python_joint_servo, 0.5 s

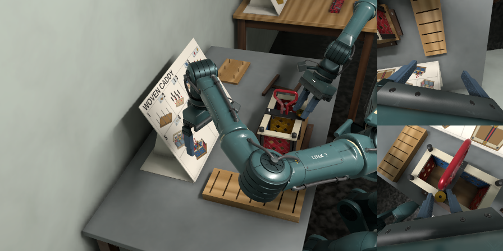R joints 113 26 -105 128 -96 48 41, 343 39 127, 20 47 -86, 91 -41 -1, 33. L joints 130 70 -113 98 105 -103 27, 417 399 214, 0 0 -100, 0 100 0, 110. Torso joints 281. Base. Camera -171 993 954, 57 -52 -63, -72 -69 -8
right.servo_j([1.973, 0.461, -1.839, 2.231, -1.683, 0.842, 0.715])
right.gripper.move(0.033)
left.servo_j([2.268, 1.221, -1.967, 1.710, 1.835, -1.800, 0.473])
left.gripper.move(0.110)
torso.move(0.281)
base.move(0.000, 0.000, 0.000)

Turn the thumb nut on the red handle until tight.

right.servo_j([1.853, 0.518, -1.760, 2.110, -1.371, 0.858, -0.017])
left.servo_j([2.267, 1.223, -1.967, 1.712, 1.834, -1.799, 0.474])
